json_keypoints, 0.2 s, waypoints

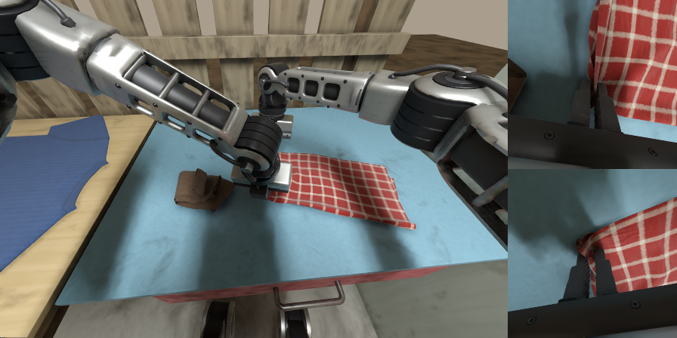R 518 -21 156, -12 -1 -99, -15 -99 3, 9. L 386 -7 158, 34 -9 -94, -16 -99 3, 7. Base. Head 3 46. Camera 120 4 505, 70 4 -72, 5 -100 0
{"right": {"points": [532.7, -19.6, 275.3, 519.9, -6.4, 155.8, 515.5, -35.1, 156.6]}, "left": {"points": [345.4, 2.9, 270.4, 383.8, -20.9, 158.4, 388.0, 6.0, 157.4]}, "base": [0.0, 0.0, 0.000], "head": [0.053, 0.801]}

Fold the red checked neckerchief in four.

{"right": {"points": [532.5, -24.6, 272.3, 519.4, -13.9, 152.9, 515.6, -37.7, 153.6]}, "left": {"points": [344.8, -1.2, 267.5, 383.0, -25.0, 155.4, 387.3, 2.0, 154.5]}, "base": [0.1, 0.1, 0.000]}
